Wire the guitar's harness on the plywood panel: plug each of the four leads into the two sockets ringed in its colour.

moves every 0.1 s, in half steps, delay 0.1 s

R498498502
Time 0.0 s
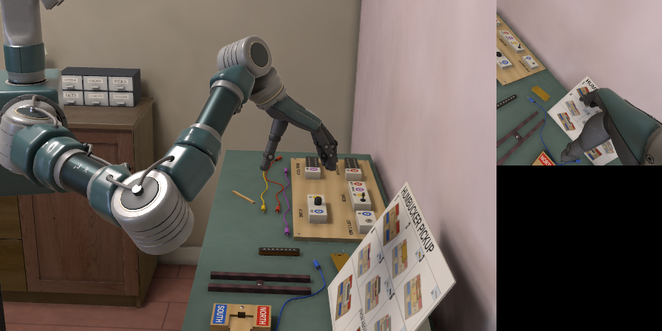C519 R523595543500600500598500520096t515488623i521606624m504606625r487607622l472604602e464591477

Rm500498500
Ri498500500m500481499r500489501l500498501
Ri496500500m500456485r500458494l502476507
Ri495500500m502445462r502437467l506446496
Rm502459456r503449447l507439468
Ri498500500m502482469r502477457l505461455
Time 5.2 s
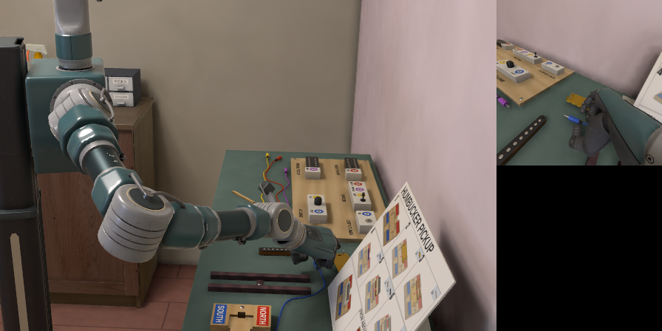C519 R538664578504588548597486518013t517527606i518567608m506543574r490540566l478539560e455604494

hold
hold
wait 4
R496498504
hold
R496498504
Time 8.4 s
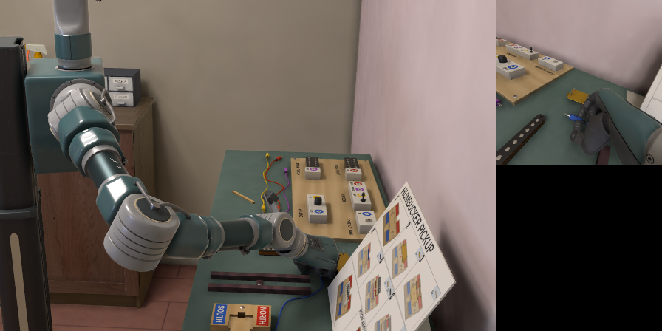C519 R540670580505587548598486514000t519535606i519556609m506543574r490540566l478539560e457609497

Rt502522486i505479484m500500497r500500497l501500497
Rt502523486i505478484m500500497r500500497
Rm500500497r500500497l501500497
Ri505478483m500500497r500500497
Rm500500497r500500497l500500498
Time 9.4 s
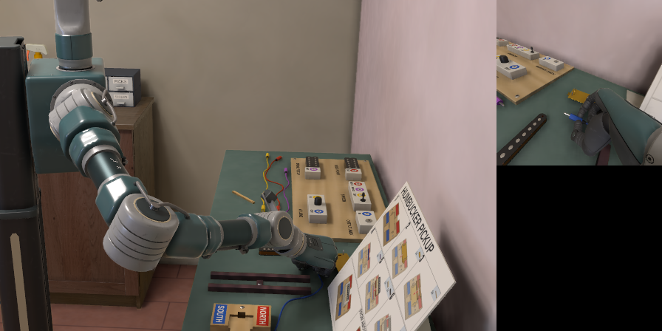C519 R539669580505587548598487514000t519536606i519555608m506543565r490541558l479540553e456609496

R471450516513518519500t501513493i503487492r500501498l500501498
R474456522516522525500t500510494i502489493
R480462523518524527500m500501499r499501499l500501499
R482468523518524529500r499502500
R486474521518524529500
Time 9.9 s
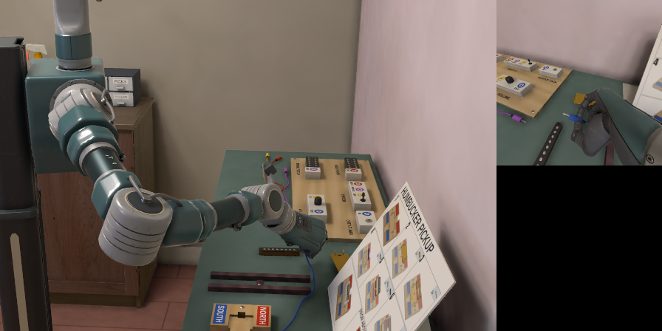C519 R533658585499582558600503497000t518535606i522555609m506544562r490542555l478541550e455605495

R488476523518524529500
R490480523516524527500t503511494m500500501
R490480523516524527500
R492482521518524527500
R492484521518524529500e513500507
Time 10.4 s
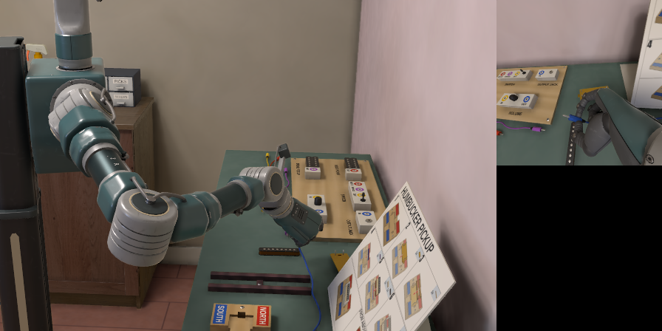C519 R530652590494571570593530479000t517535606i523554608m506545562r490543556l478542550e458607496

R492486521518524529500
R494486522516524529500t504512493l500500501
R494488522516524527500
R496488524518524527500
R496488524518524527500
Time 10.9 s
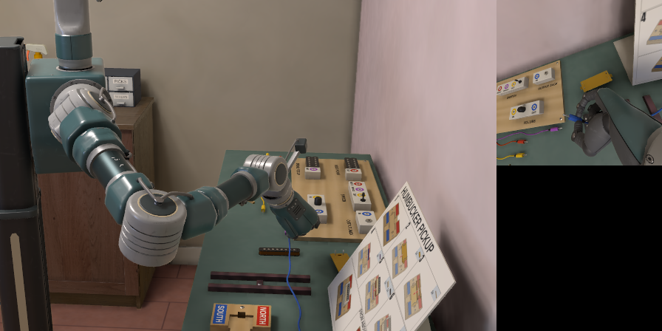C519 R529648596494557582576556467000t518535606i523554608m506545563r490543556l478542551e461608499

R496488522518524527500
R496488522518524529500
R496490522518524529500
R496490522516524527500
R496492522516524527500
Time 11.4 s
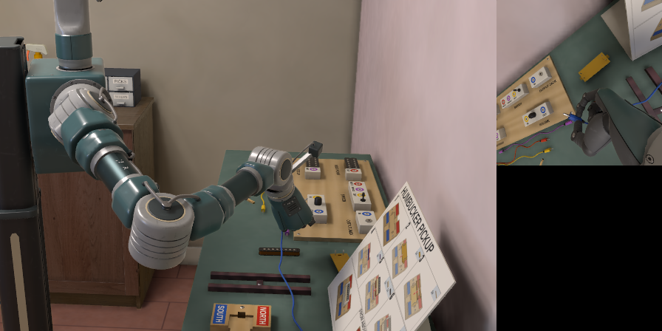C519 R529644601500542591552578464000t518535606i523554608m506545563r490543556l478542551e464611502

R498492522516524527500t504512493
R498492524518524529500
R498492524518524529500
R498492522518524527500
R498492522518524527500
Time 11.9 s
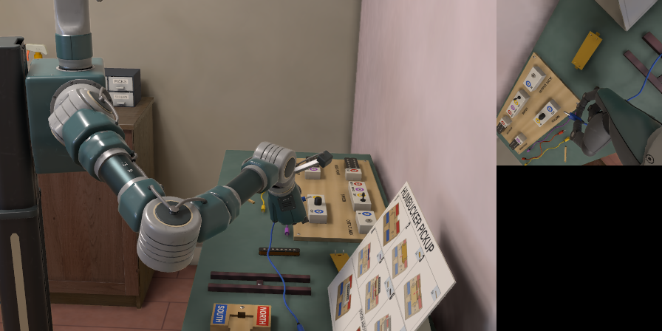C519 R529642607511529595523592469000t520535606i523554608m506545563r490543556l478542551e467614505

R500494522518524527500
R500494522516524527500
R500494522516526527500
R500494522518526529500
R500494524518524529500
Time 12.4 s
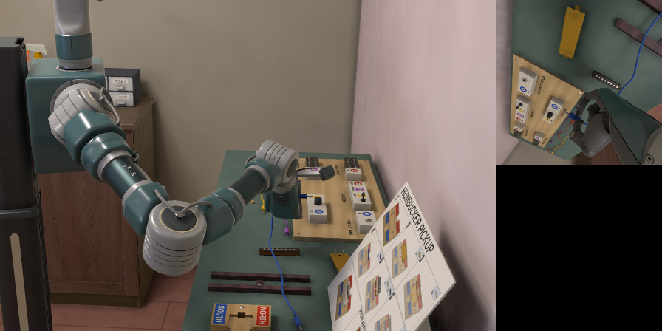C519 R530640612526519595494598482000t520535606i523554608m506545563r490543556l478542551e469617508

R502494522518524527500
R502494522518524527500
R500496522518524527500
R502496522516524527500
R502496522516524527500
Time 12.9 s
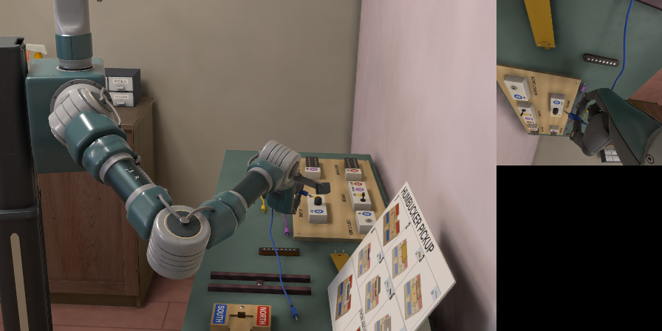C519 R532639617542513590467594502000t520535606i523554608m506545563r490543556l478542551e470621511

R504496524518524527500
R502498522518524529500t499512495i499488493
R502498522518524529500
R504498522518526527500
R504498522518526527500
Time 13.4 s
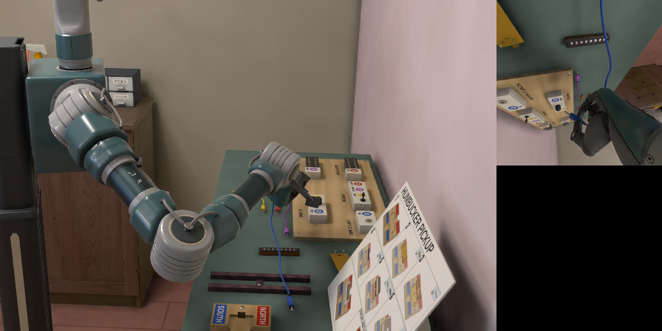C519 R534638623557513581447581525000t518535606i519554608m506545563r490543556l478542551e471625515

R504498522518524527500
R506498523516524527500
R506500523516524527500
R506500523518524527500t501513493i503487492
R508502523518524529500
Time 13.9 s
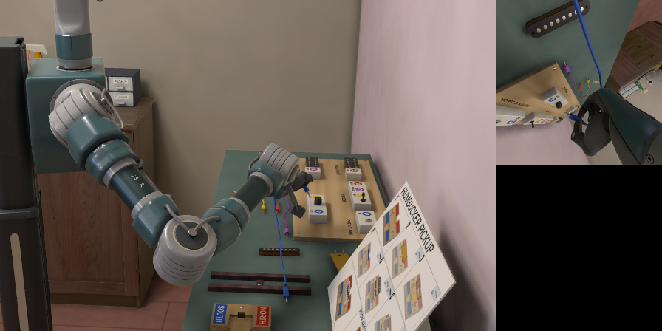C519 R536638627570517569438561548000t518535607i519554609m506545563r490543556l478542551e472629519

R508502523518526529500l501500500
R510502521518526527500t501512493
R510502521518524527500
R510504521516524527500
R512508521516524527500
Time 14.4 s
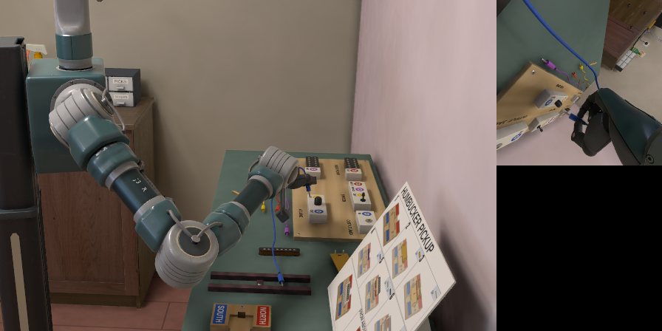C519 R539639632579526556438536570000t518535606i519554609m506545563r490543556l478542551e472634524

R514510521518526527500
R516512521518524527500
R519514519516522525500
R519516515512518521500
R519518512509514517500
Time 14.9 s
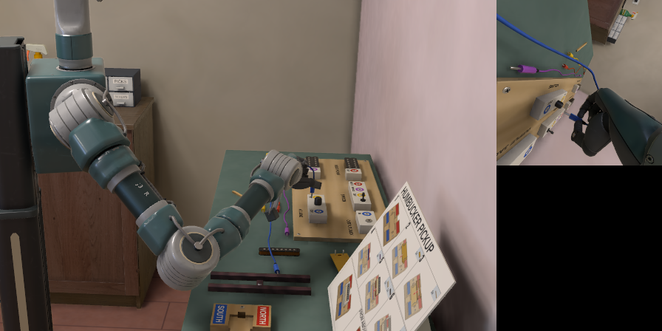C519 R544643637581538544449510585000t518535606i519554609m506545563r490543556l478542551e472639532

R517518507507510511500
R514516505504506506500e502502506
R508512503
hold
hold
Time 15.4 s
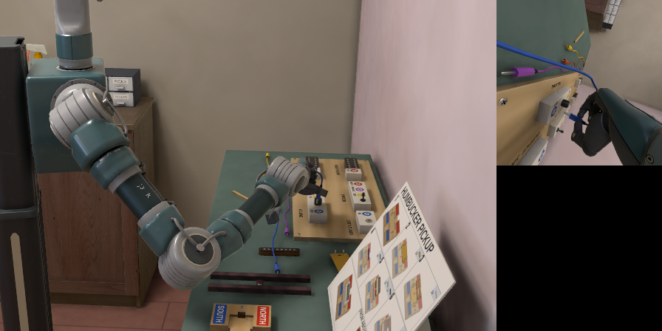C519 R549647638581544540455501589000t518535606i519554609m506545563r490543556l478542551e473641536

hold
hold
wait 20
R498502500505500492500
R500508500507500485500
R498516500507500483500
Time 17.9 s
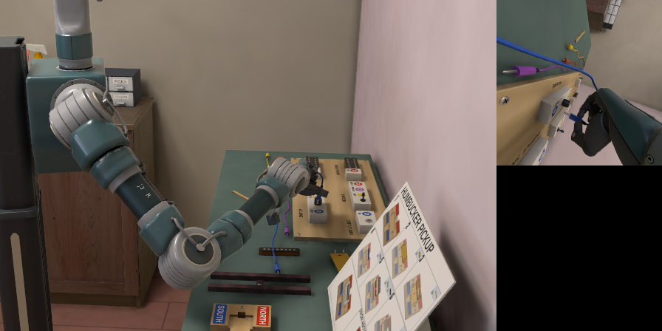C519 R549647638581542540455501589000t518535606i519554609m506545563r490543556l478542551e472642535

R500516500505500484500
R498516500505500490500
R498512502
hold
hold
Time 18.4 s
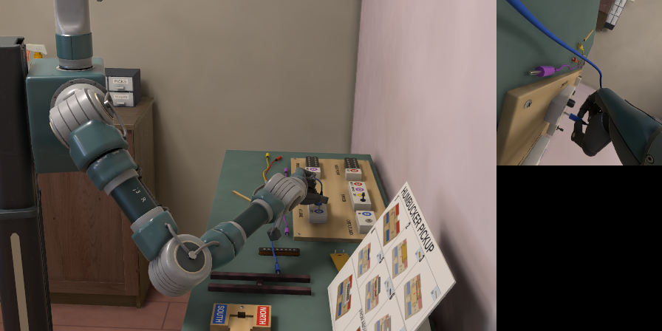C519 R549651638585531542455501589000t518535606i519554609m506545563r490543556l478542551e468645534

hold
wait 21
R498502500
R498504500
R498506500
R498506502
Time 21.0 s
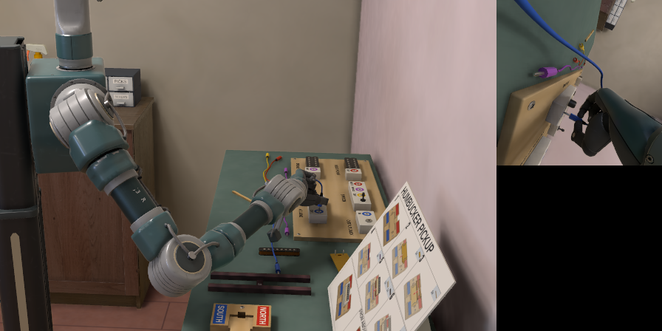C519 R549652638585531542455501589000t518535606i519554609m506545563r490543556l478542551e468645534

hold
R498502502
hold
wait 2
R494500502498500502500
R492502503498500504500
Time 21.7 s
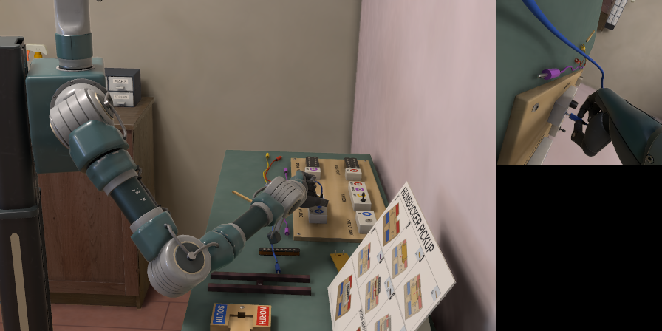C519 R549653638585531542455501589000t518535606i519554609m506545563r490543556l478542551e468645534

R492506501496500506500
R492508501495500508500
R494510500495500508500t502514493
R496510500495500508500t502516491i503484489
R498512500495500508500t503518489i504482487
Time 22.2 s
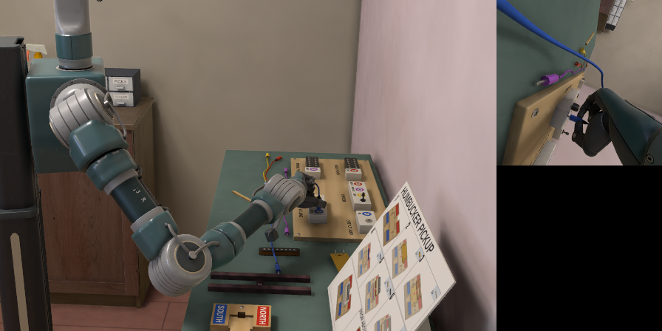C519 R548654638583537541455502589000t516535607i519555609m506545563r490543556l478542551e468645535

R498516500t504521487i505480485
R498518500t504523485i505478483
R498520500t505525483i506477481
R498520502
R496522502
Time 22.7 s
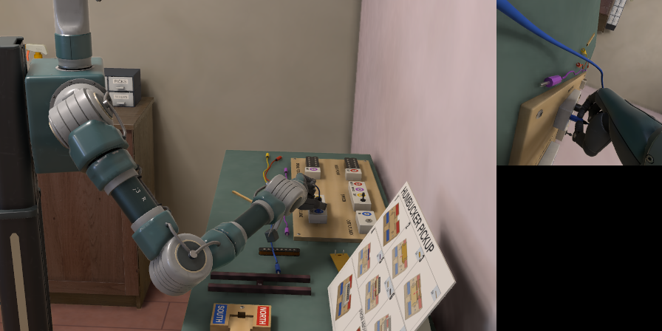C519 R548656637582539541455501589000t516536606i519555609m506545563r490543556l478542551e469645535

hold
R496520502498500504500
hold
hold
hold
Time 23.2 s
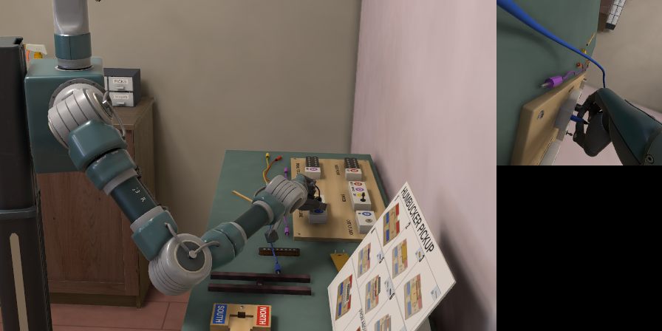C519 R548656637582540541455501590000t515536606i518555609m506545563r490543556l478542551e469645535

R498520502
R498522502
R498526504
R498530504
hold
hold
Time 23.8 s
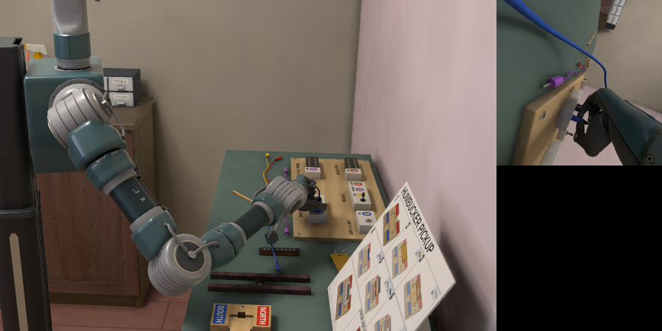C519 R548657637582539541456501590000t513536606i519555609m506545563r490543556l478542551e469645535

hold
R496508504
R496494504
R496490504
hold
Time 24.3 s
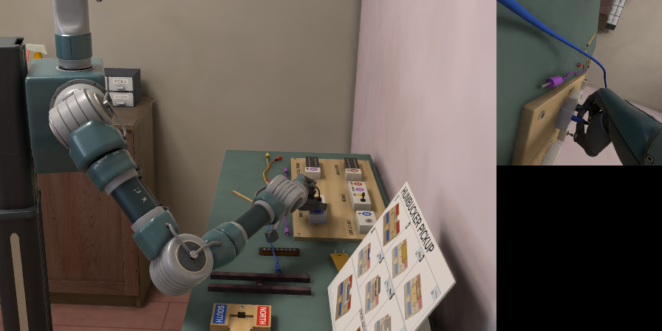C519 R548657637582541540455501589000t514536606i519555609m506545563r490543556l478542551e469645535

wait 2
R496496504t505522486i505479483m500500501r500499501
Rt504511494i502491491m500500502r500498504l500499501
Rt503497499i500506497m500500506r500498507l501499504
R494496504t503491501i499512498m500499506r500498508l501498505
Rt502490502i499513500m500499505r500499507
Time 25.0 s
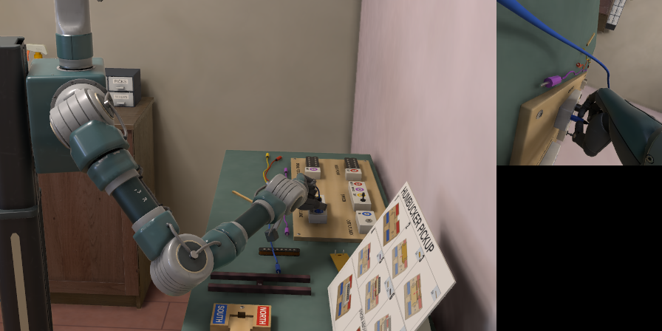C519 R548656637582541540455501589002t517534606i519557607m506545567r490541561l478541553e469645535

R494498502t501492501i499508501m500500503r500499505
Rt500498500m500500505r500500504l500500502
Ri500499500
Rl500500502
Rt500501499l500500502
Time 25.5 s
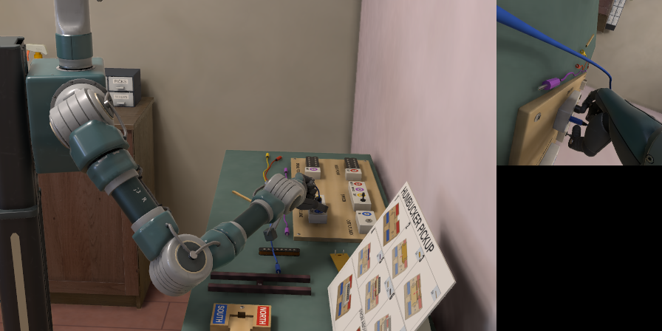C519 R547656638582541540455501589014t518526607i518567607m506544574r490540568l478540558e469645535

Rr500500499
R494496500
R488492497l501499501
R481488492r501500499
R475484486
R473484466496500498500r500501499e487484459
R472484444492498497500r500501499
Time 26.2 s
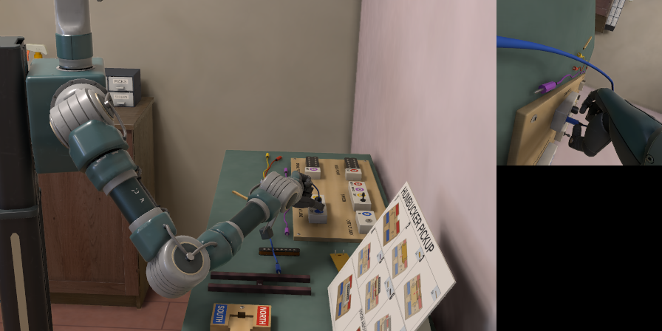C519 R544654636582541540455501589013t518527606i518567607m506544574r491540567l479539560e467645532

R472482422482498497500
R471480413472496496500
R472484420464496493500r499499500
R475488434460498493500
R480490448460498495500
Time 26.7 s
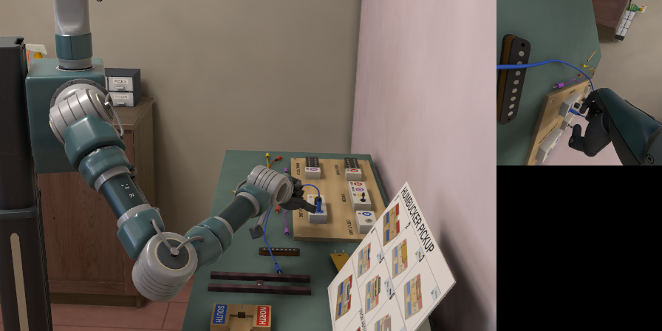C519 R538650617583544535454519587013t518527606i518567607m506544574r490541566l479539560e463635516

R483492457460498497500
R483492463460500497500
R485494467458502497500
R484494469460502497500
R486496471460504499500
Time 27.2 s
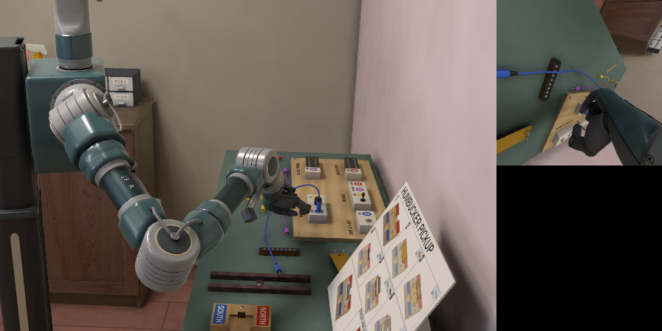C519 R533648604585550518455549574013t518527606i518567607m506544574r490540566l479539560e466627512

R486498471460504501500
R488498475460506503500
R488498475460506505500
R488498477459508507500
R488500477461508509500
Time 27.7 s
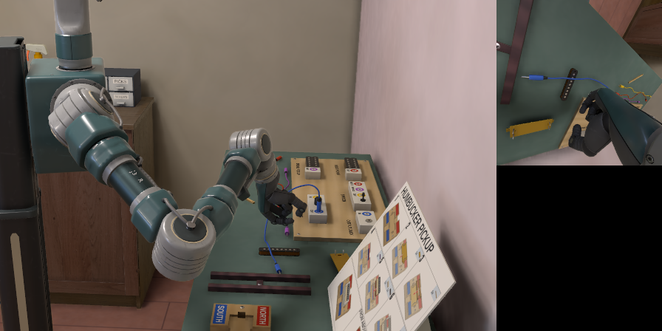C519 R531648596584554496457572555013t518527606i518567607m506544574r490540566l479539560e473624516

R488500477463508511500
R488500477465510515500
R488502477466510519500e536474527
R490502479468510524500e539456519
R492502479472508528500e537448517
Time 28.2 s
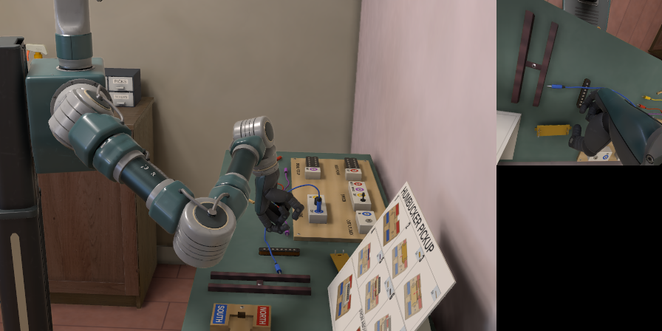C519 R528648589576558472451580533013t518527606i518567607m506544574r490540566l479539560e481621524

R489504481475506532500e533450517
R489506483481506535500e527454512
R491506483485504537500e525452512
R493506485489502537500e521454512
R493506487491498539500e519456512
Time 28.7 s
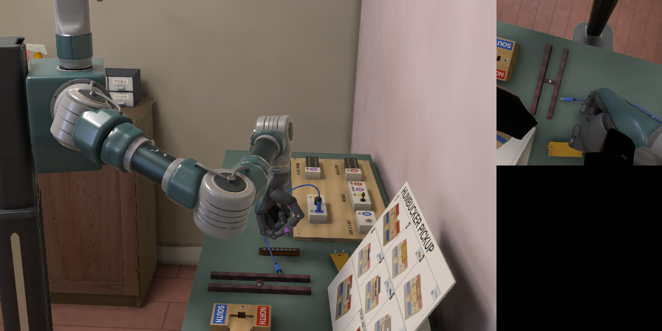C519 R525650583557570456431569521013t518527606i518567607m506544574r490540566l479539560e490608528

R493508489495496540500e517462513
R493510491497494540500e517462515
R495510492497494538500e517466519
R495512492499492538500e516468521
R494514494501490538500e516474525
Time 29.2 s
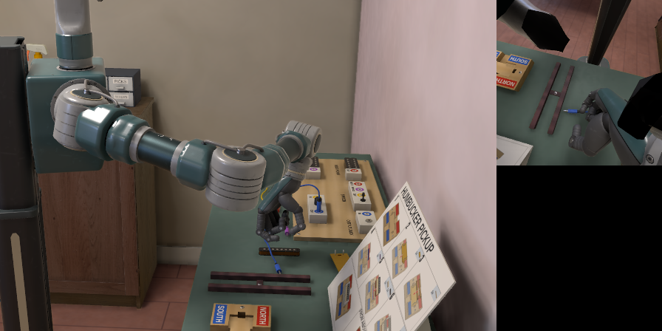C519 R523653580532583454411543515013t518527606i518567607m506544574r490540566l479539560e494598531

R494516494501488538500e514476525
R494518494501486536500e516478531
R494520496502488532500e514486531
R496522498502488528500e510492529
R496526498502490520500e508500525
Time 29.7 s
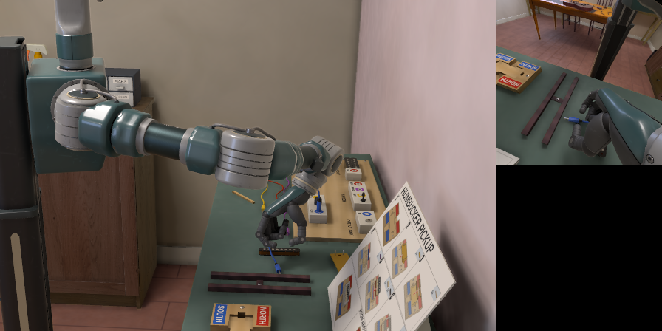C519 R521658578508590457401512506013t518527606i518567607m506544574r490540566l479539560e498592538

R496524498501494514500e506504521
R496520500501496508500e507502519
R498514502e505496514
Re503498508
R498500502
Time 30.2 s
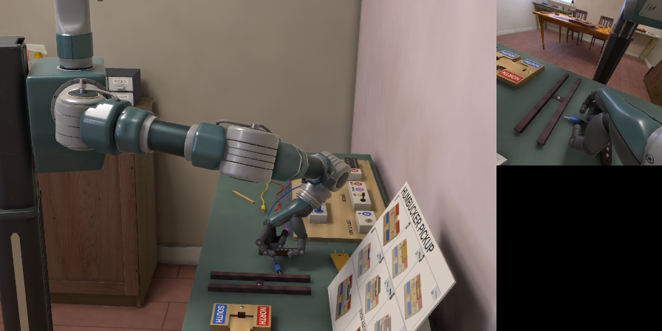C519 R521663578499591458400499500013t518527606i518567607m506544574r490540566l479539560e500591543

hold
hold
hold
R490506499494488500500e503494510
R484516499492478499500e508486523
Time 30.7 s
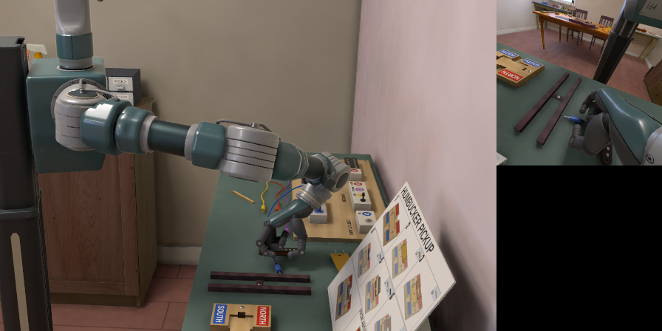C519 R521664577500591458400500500013t518527606i518567607m506544574r490540566l479539560e500591543

R482526499492478499500
R488528499494486500500
R492526499
R498518500
R498508500
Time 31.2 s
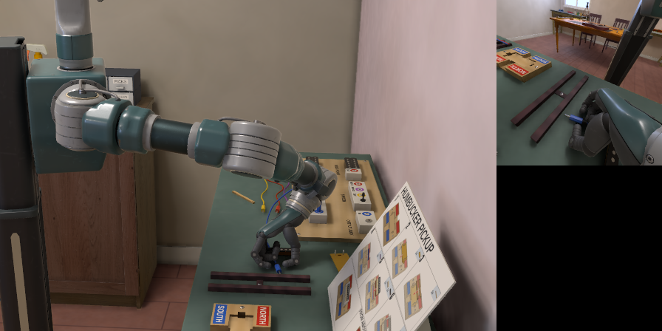C519 R518670577506588453401499486013t518527606i518567607m506544574r490540566l479539560e501591547

hold
Rt499502501i500498500
Rt499504501i500495501
hold
Rt499504500i500495500
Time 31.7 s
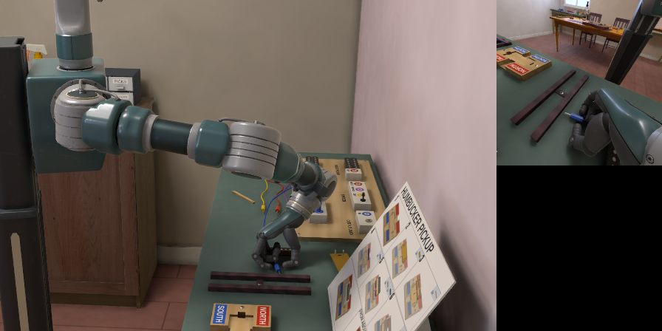C519 R518670577506588454401500486010t518529606i518564608m506544574r490540566l479539560e501592548

Ri501495500
Ri501495500
Rt500502500i501495500
Rt499503501i500495500
Rt499504501i500495500
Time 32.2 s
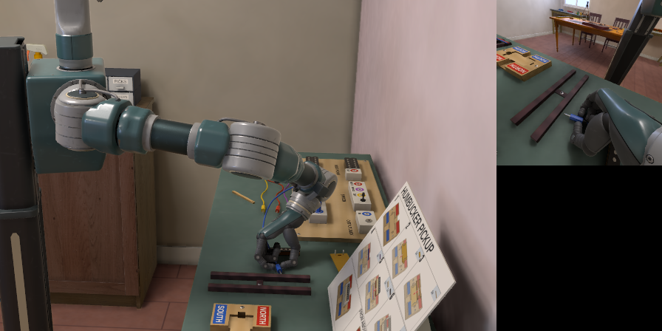C519 R518670577506588454401500487003t518533606i519557608m506544574r490540566l479539560e501592548

Rt500504499i501496498l500500499
Rt501514493i503487492m500500497r500501498l500500498
Rt503522486i505480485r500500497l501500497
Rt503523484i505478483m500500497
Rm500500497r500500497l501501497
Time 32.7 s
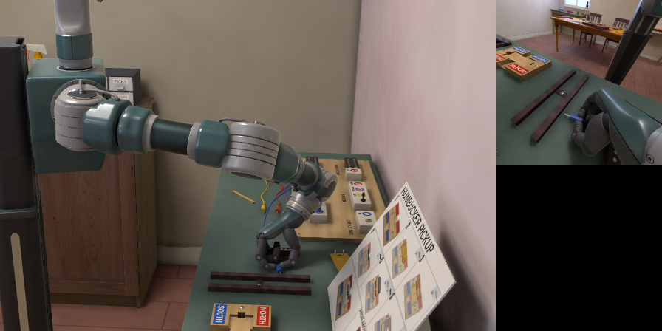C519 R518670577506588454401500487000t518535606i519555608m506544572r490540564l479539558e501592548

Rm500500497r500500497
Rt502523484m500500497l500500498
R496504502m500500497r500500497l500500498
hold
Rt503524484i506477483m500500497r500501497l500501498
